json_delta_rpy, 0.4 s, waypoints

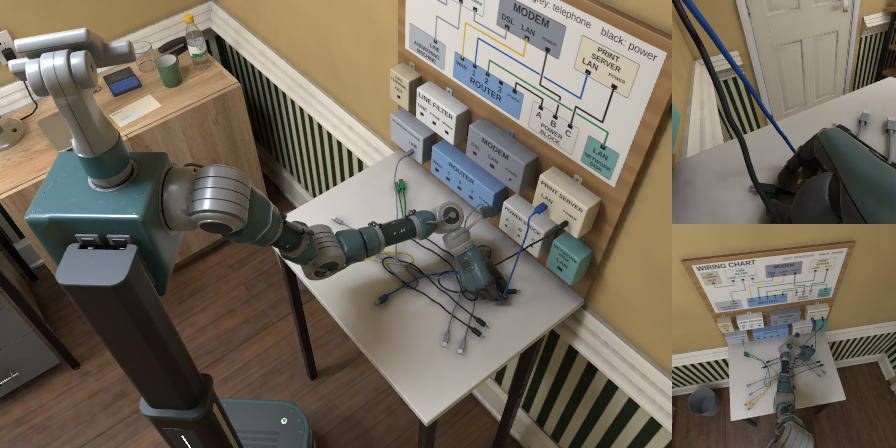R 214 -721 14, -2 -69 -72, -100 3 0, 10, tips 15 29 124, 15 64 125, 6 44 74, -10 40 66, -21 39 59. Base. Camera -626 -485 1248, 64 11 -76, 8 -99 -8

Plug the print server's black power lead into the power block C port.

{"arm": {"position": {"x": 0.4, "y": -1.9, "z": 24.5}, "rotation": {"roll": -0.1, "pitch": -0.1, "yaw": 0.0}, "thumb": {"thumb_x": -0.2, "thumb_y": 0.6, "thumb_z": -0.4}, "index": {"index_x": -0.1, "index_y": 0.1, "index_z": -0.3}, "middle": {"middle_x": -0.1, "middle_y": -0.2, "middle_z": 0.3}, "ring": {"ring_x": 0.0, "ring_y": 0.0, "ring_z": -0.3}, "little": {"little_x": -0.3, "little_y": 0.1, "little_z": 0.5}}, "base": {"forward": 0.0, "left": 0.1, "turn_left": 0.0}}
